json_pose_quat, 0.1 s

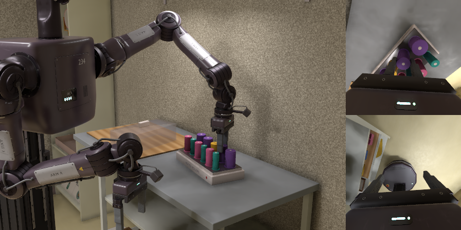R 377 -92 39, 0 0 -100, 0 -100 0, 110. L 476 418 100, -1 0 -100, -5 -100 0, 37. Base. Camera 917 -984 605, -40 88 -25, 91 42 0
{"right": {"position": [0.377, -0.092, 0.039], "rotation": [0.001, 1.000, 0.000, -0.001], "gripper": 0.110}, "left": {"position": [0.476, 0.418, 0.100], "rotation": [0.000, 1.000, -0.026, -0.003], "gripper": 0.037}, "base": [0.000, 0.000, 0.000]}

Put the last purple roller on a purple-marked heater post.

{"left": {"position": [0.476, 0.418, 0.097], "rotation": [0.001, 1.000, -0.026, -0.001], "gripper": 0.028}}
